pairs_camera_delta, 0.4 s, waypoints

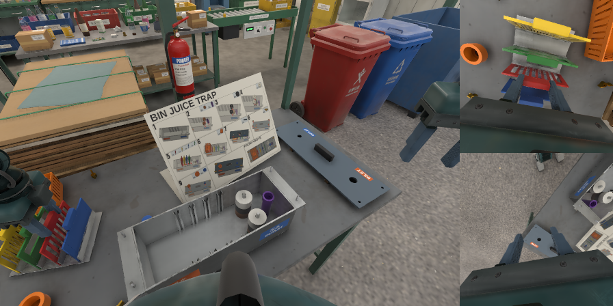R 340 5 363, 0 72 70, -98 -14 15, 56. L -433 163 510, 0 72 69, -19 -68 71, 49. Base. Camera 572, 0 -72 -69

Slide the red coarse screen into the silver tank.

L: position x=+15 y=-105 z=-103 rotation rx=+0.2 ry=-1.1 rz=-1.1 grip=-10 | base forward=+0 left=+0 turn_left=+0.0
